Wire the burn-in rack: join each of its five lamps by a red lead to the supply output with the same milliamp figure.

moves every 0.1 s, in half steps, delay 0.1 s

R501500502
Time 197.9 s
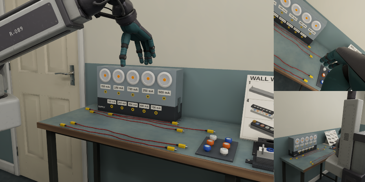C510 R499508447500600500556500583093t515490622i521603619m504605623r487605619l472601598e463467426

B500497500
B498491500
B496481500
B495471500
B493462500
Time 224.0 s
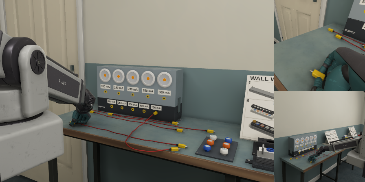C510 R419593538451587506513500599000t518535603i519558603m506534583r492530575l483531567e441542484

R556430539500542500500t501503498i501495498m500499496r500499496l501499496
R572436552500554500500t501504498i501494497m500499496r500499496l501499496
R581442558500564500500t501505497i502493496m500499496r500499496l501500496
R591452554500568500500t501506496i502491495m500499496r500499496
R597466545500568500500t501507495i502490494m500499496r500499496l500500498
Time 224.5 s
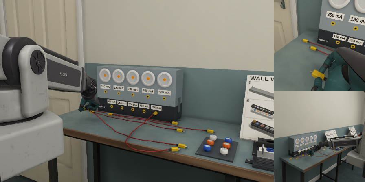C510 R434576549456587524549501587000t518536604i519559604m507532577r492529570l484530560e442528487

R606486531499568498500t501508495i501489493m500500496r500500496l500500498
R612502518501568497500t501509495i501488493r500500496
R619518503501568497500m500500497l500501499
R622528494499568498500i502489493m500501498r500500497
R624534490499566498500
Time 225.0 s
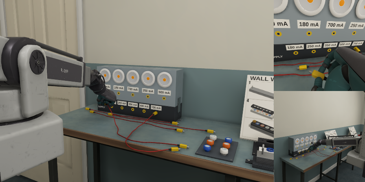C510 R461573557477587544589501545000t518536604i521558604m507532572r492528565l483531557e446526495

R624536490499566498500
R619536493499564498500
R608532498499558498500
R592528507499552498500
R577524517499546498500
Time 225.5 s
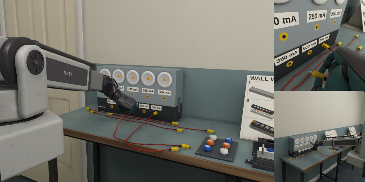C510 R492582555503587549600501491000t518536604i519558604m507533570r492528564l483531556e457533506

R555518527499534498500
R537514533499524498500
R519508524499514498500t502508495i502491494
R507502510t501504497i501494497m500500499
Rt501503497i500495497
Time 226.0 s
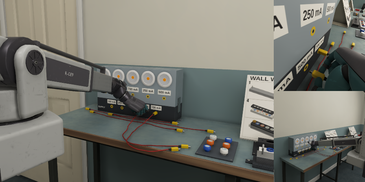C510 R505586561517587546593500464000t518536604i519559604m507533570r492528564l483531556e464538522

Rt501503498
Ri501494497
R503498501500502500500
R505494504500506500500
R506494505500506500500
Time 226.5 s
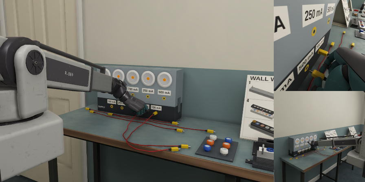C510 R505586562518587546593500463000t518536604i519559605m507533570r492528564l483531556e464538522

R507498507
R507500507
R507500507
R505500507
hold
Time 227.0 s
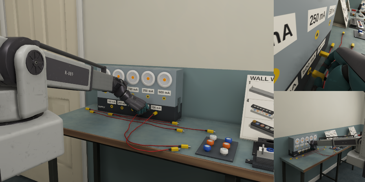C510 R507585563520587545592500460000t518536604i519559604m507533570r492528564l483531556e465537525

Ri501493496
Rt501505497i502492495
Rt501506497i502491495
Rt501507496i502490494
Rt501509495i502489493
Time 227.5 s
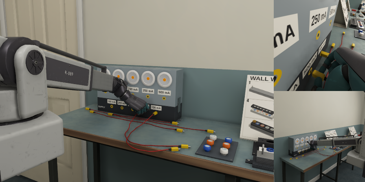C510 R507585564520587545592500460000t518536604i519559604m507533570r492528564l483531556e465537525

R505502504501502502500t502516490i504483488m500500502r499501499l501500502
R507502507503506501500t502518488i504482486m500500501
R507502510503508498500t503520486i504480485l501500501
R508502512503510498500t504523484i505479483r500500498
R509502513504510499500t505525482i506477481
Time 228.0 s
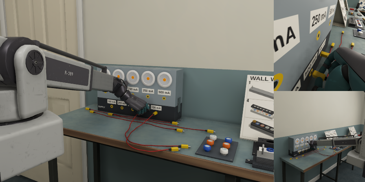C510 R507585564522586546590500457000t517536603i519558603m507532571r492529565l483531557e465538527

R511502516502508499500i506477480m500500499
R510502515502506499500t506524481
hold
R505500507t506524482
R500500500
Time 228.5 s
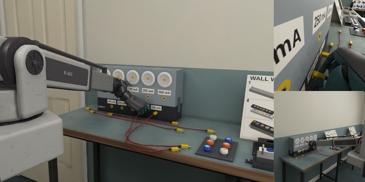C510 R508585566525585546587500451000t515537603i519558604m507532570r492529564l483531557e465539530

R501500497
R499500496
Rt504522483i505478482
Rt503518486i504481485m500500499r500500497l500500499
Rt503516489i504484488
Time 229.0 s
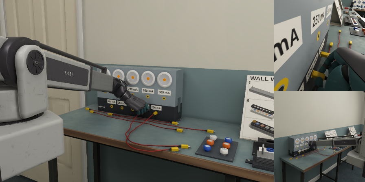C510 R508585565525585547588500452000t517537604i519558604m507532570r492529564l483531557e464538529

Rt502511492i502487491
Rt502510494i502488493r500500499
Rt501505497i501494497
R503498501t499500500i499500500r500500501
Rt500499500
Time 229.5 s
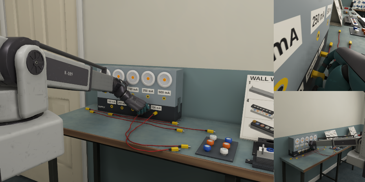C510 R508585565525585546588500452000t517537604i520559604m507532569r492528563l483531555e464538529

R503500501i499500500
R502500499t501499499i500500499
R501496497t501498500i500501500m500500501l500500501
R498486489t500494500i500505500m500500503r500500502l500500502
R492474481t500490501i499509501m500502509r499501505l500500505
R479472480500494500500t501492501m500502509r499501505l500500509
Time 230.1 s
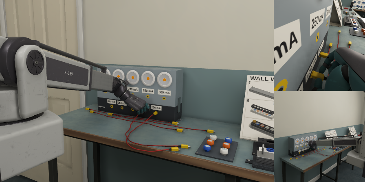C510 R508584565525585546588500452000t517533604i519562605m507532570r492528564l483531556e464537528

R465476488500482500500t501497499i499504500m500502509r499502510l500499508
R446486499498468501500m500502508l500501508
R428496508498458501500t500501499m500502507r500502506
R413510519498450501500i500499500r500501503l500502505
R403520528500444500500l500501502
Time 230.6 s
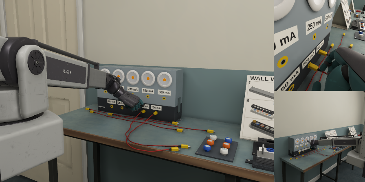C510 R498579562517585549594500466011t518526604i518569605m507535583r491530575l482531566e456533519

R397522537500440500500m500501501l500501502
R396520540499440503500l500500502
R397514544499440503500
R396506547498440501500l500500501
R397498552498440501500
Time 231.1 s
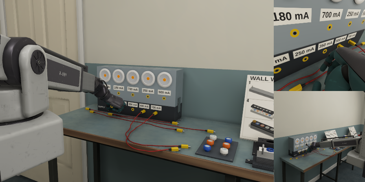C510 R468584572489586550598500522011t517527604i518569605m507537586r492531578l482532570e444536514

R399490555501440502500
R405488553501442502500
R413490550500446500500
R427500546498452501500
R440512536499458503500
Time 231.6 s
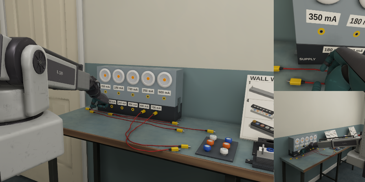C510 R441583585467587537575500567011t517527604i518569605m507537586r492531578l482532570e438535521

R461526524501466502500
R482536513501476502500
R496530505
R501514502500496500500
R502504499500498500500
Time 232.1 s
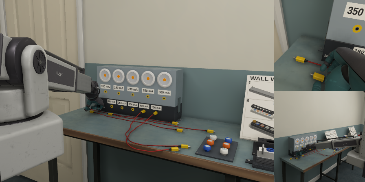C510 R431589590459587527555500583011t517527604i518569605m507537586r492531578l482532570e439540527

hold
hold
hold
R502502503t500502500i500498500
R505504507t500507498i501493497m500499498r500499497l501500498
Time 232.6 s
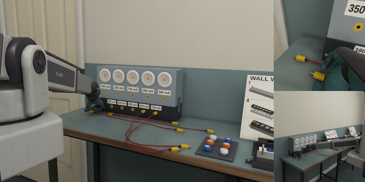C510 R431589590459587527554500584011t517527604i518569605m507537586r492531578l482532570e439541527

R506506508t500502499i500498499m499500500r500500499l500501500
R506506508t500500501i500501500r500500501
R506506508m500500502r500500501
R505506507m500500501
R504508502t500501500i500499501l501500501
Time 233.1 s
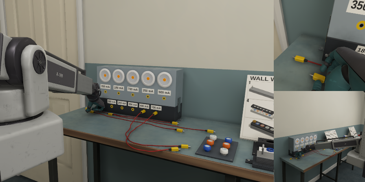C510 R432591592458587527554500584008t517529604i518567605m506536587r492531578l482533570e440542529

R503510501t500503499i500497500m500500499r500500499
R502508499t500501499i500499500m500500499r499500500
R502508499m500500501
R502510499t500499500m500500501
R503510501r500500499
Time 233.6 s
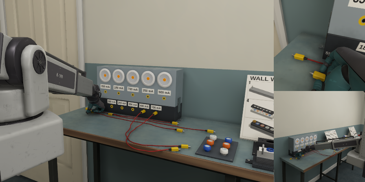C510 R432593592458587527554500584006t517530603i518566605m506536587r491531579l482533570e440544529

R501510502
R502498499
R502498499
Ri499501501
hold
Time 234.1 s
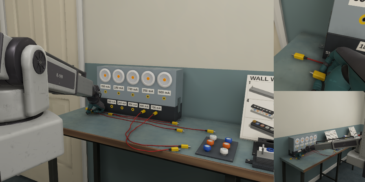C510 R432594592459587527555500584006t518530604i518565605m506536587r491531578l482532570e440545529

hold
hold
Rt500503500i500497500
R501502502t500505500i501495499
R500504500
R502504499i501495499
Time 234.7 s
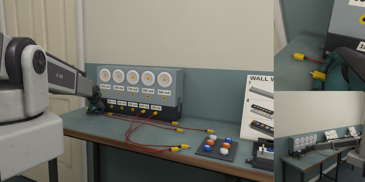C510 R432594592459587527555500584003t518532604i518563605m506536587r491531578l482532570e440545529

Ri501496499
Ri500501500
Rt500502499i501496498m500500499r500500498l501500499
Rt500507497i501491496m500498496r500499496l501499496
Rt501510495i502488494m500498496
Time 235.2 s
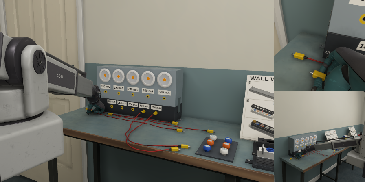C510 R432594592459587527555500584000t518535603i519560604m506536586r491531578l482532570e440545529

Rt501511495i502489494m500498496r500499496l502499496
R502498499i502489493m500498496r500499496l502500496
R502478496500508500500m500499496r500499496l502500496
R503454491500518500500t500510495i500490495m500499496r500499496l501499496
R504434468500530500500t500506497i501494497m500499496r500499496l500499496
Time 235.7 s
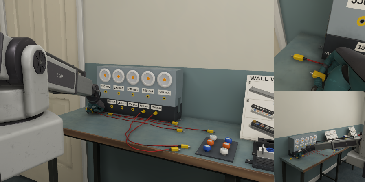C510 R432591591460587528558500582000t518536604i519558603m506533579r491530572l484531563e439544529

R507428444500542500500t500505497m500499496r500499496l500499496
R517432423498552501500t501506496m501499496r500499496
R529442415500558500500t501507495i501492495m501499496r500500496l500501498
R553462425500560500500t501508495i502491494m500500496r500500496
R574484442499562498500t500509495i502490494
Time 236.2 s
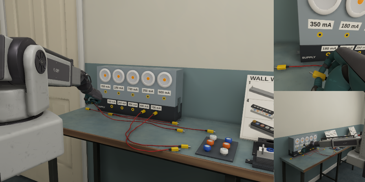C510 R437575575474587543586500551000t518536604i519558604m507532573r492528567l483531557e429529514

R596506460497562499500t500510494i502489493m500501498r500500497
R610522473499560498500t501511494i502488493m500501498r500500497l501500500
R616530481499558498500
R615532484497556499500
R609532488497554499500
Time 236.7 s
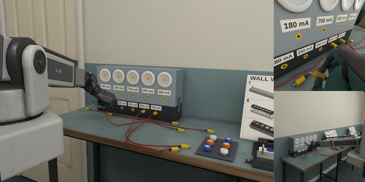C510 R464578567499587550600500501000t517536604i519558604m507533570r492528565l483531556e434530513

R600530494499550498500
R587526503499544498500
R573522510498538501500
R555518520498532501500
R537514525500524500500t500507495i502492495
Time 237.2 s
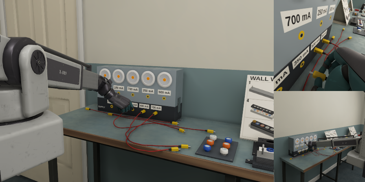C510 R487584567518587546593501462000t518536604i519558604m507533570r492528564l483531556e447536526

R520506518499514498500t500504497i501494497
R509502506
hold
hold
R502500503
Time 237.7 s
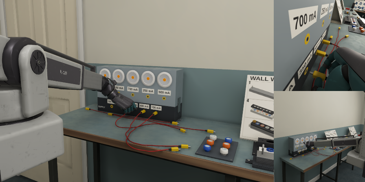C510 R490586570523587543589500454000t517536604i519559604m507533570r492528564l483531556e450538534

R505500507500502500500
R506500508
R506500508
R507498507
R507498507
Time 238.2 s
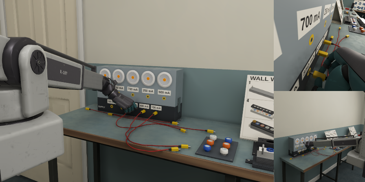C510 R491586572523587543588500453000t517536604i519559604m507533570r492528564l483531556e451538536

hold
R503500505t500505497i502492495
Rt500506496i502491494
Rt500507496i502490494
Rt501508495
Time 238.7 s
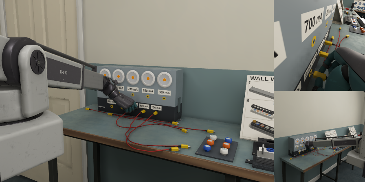C510 R492585573523587543588500453000t517536604i519558604m507533570r492528564l483531556e451538537

Rt501509495i502489493
Rt501510494i503488492
R503500505503500501500t502518488i504481486m500500501r500501499l500500502
R506502508t504525482i506476479
R506502513503502498500t504525481i506476478
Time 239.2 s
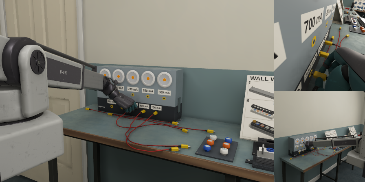C510 R492585573523587544588500453000t516536604i519558603m507533570r492529565l483531556e451538537

R507502514503502498500r500500498l501500501
R509502516503502498500t505525481m500500499
R510502518i506476479l501500500
R508502519502500499500
R507502514t507525480
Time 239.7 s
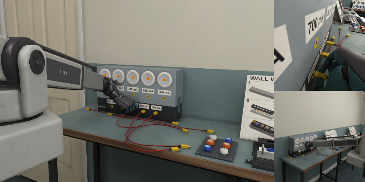C510 R493585575525585546587500451000t515537604i519558604m507533570r492529564l483531556e452539538

R505500507
R501500502
R499498498
R499498498
hold
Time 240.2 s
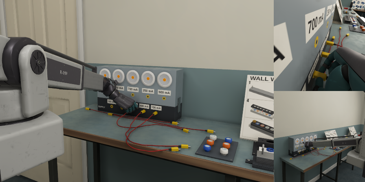C510 R493586574526585546587500451000t516537604i519558604m507533570r492529564l483531556e451539538

hold
hold
hold
hold
Rt505525481i506476480
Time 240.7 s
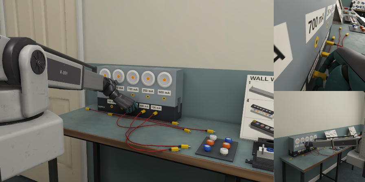C510 R492586574526585546587500451000t516537604i519558604m507533570r492529564l483531556e451539538

Rt502513492i502487492r500500499
R501498502t500499500i500501500r500500499
Rr499500500
Rr499500500
R502498499t500499500i499500500r500500499
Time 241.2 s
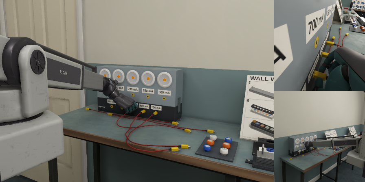C510 R492585575526585546587500451000t516536605i519561604m507533570r492529565l483531556e451539538

R500494493t501498500r500500499
R495482486t500494500i499504500m500500502r500500501l500500502
R489472481501500502500t501497499i500502500m500500505r500500503l500499504
R476470480502494503500t501496499i500504500m500501507l500499505
R461476486502486506500t501495499i500505500m500502506r500500503l500500504
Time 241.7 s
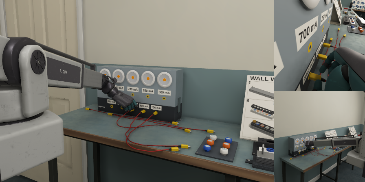C510 R490581572525585546588501452002t516531604i518564605m507533573r492529567l483530559e450536535

R440484505501476509500t500492500i499508500m500501505r500500503l500501508
R424490523501470512500t499491502i498510501m499502508r499500503
R413492529502470513500t499490503i498511500m499502507r499501503l500501505
R411492523500470514500t498489505i498511505m499502507r499501503
R419498517499474513500t499492504m500501503r500501503l500501502
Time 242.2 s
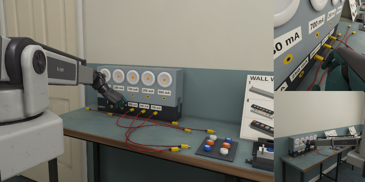C510 R471578575506586551596509473022t516519606i516577605m506535584r492529573l482531566e441530530

R434508517500478510500m500501502r500501503l500501502
R462522519500484507500r500501503l500501502
R486530519501490504500l500501502
R501522512l500501502
R502508503499498503500l501500502
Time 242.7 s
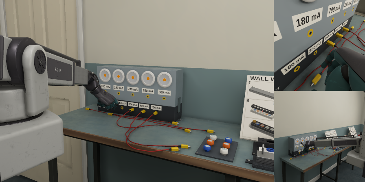C510 R459582579493586550598515487032t515513609i515583610m506537586r491531577l482532569e434531530

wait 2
Rl500500501
hold
R503508505
R506522513
R504534512
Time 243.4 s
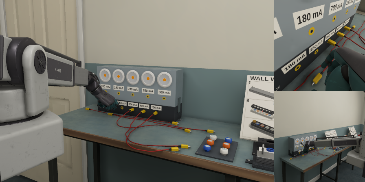C510 R459583580492586550598516488032t515513609i515583610m506537587r491531578l482532570e435532530

R499536498
R492526481
R483510465
R482490464
R488470472
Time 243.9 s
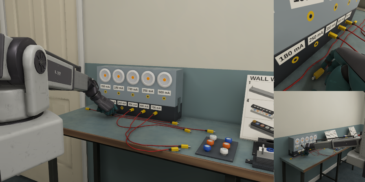C510 R457590578492586550598516488032t515513609i516583610m506537587r491531578l482532570e433538528

R497466485500494500500t501504497i501496495
R501480494501482497500t501507496i501493495
R504492499501470497500t501510495i501491496
R507498500499458496500t501510497i501490499
R510500500501450494500t501508498i501493498m500499499r500500498l501500499
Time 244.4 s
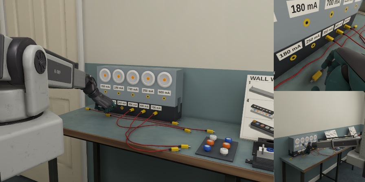C510 R455584574488586549599515499022t516519606i516576605m506537586r491531578l482532570e434533522

R510504500503442493500t501500500i500499500m500500501r500501500l500501500
R512504499504440495500t500501499i500499500m500500501
R513504501504438495500t500503498i501494498m500500499r500500499
R513502501504438495500t501516494i503482492m500499496r500499496l501499497
R513502501507440495500t500500501i500500501m500501500r500499500l501500501
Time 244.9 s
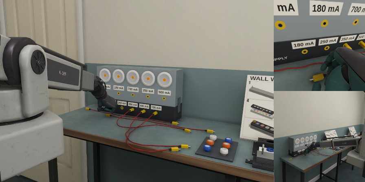C510 R457585573470587539587509548012t517526603i517569605m506536587r492532578l482533570e446535513

R513502501507442495500m500501502r500500501
R511502502505444497500m500501502l500500502
R509502503506450498500t500497501m500500501l500500501
R507506503504456499500
R506510501504464499500
